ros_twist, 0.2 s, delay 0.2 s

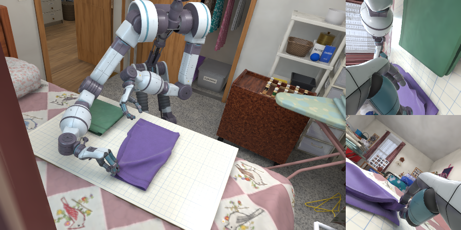R 663 -553 51, 57 42 -71, 51 49 70, 0, tips 20 54 151, 32 69 155, 6 63 152. L 308 -297 87, 63 41 -67, -49 87 7, 56, tips 21 -20 153, 30 -96 155, 6 -96 154. Base. Camera 1452 -826 978, -67 47 -57, 48 86 14

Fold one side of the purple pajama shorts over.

right_twist: {linear: {x: -0.005, y: 0.003, z: -0.006}, angular: {x: 0.00, y: 0.00, z: 0.00}}
right_gripper: {position: 0.008}
right_thumb: {thumb_x: -0.002, thumb_y: -0.068, thumb_z: 0.020}
right_index: {index_x: 0.002, index_y: 0.047, index_z: 0.015}
right_middle: {middle_x: 0.002, middle_y: 0.028, middle_z: 0.011}
left_twist: {linear: {x: 0.000, y: 0.000, z: 0.000}, angular: {x: 0.00, y: 0.00, z: 0.00}}
left_gripper: {position: 0.056}
left_thumb: {thumb_x: 0.000, thumb_y: 0.000, thumb_z: 0.000}
left_index: {index_x: 0.000, index_y: 0.000, index_z: 0.000}
left_middle: {middle_x: 0.000, middle_y: 0.000, middle_z: 0.000}
cmd_vel: {linear: {x: 0.000, y: 0.000}, angular: {z: 0.00}}
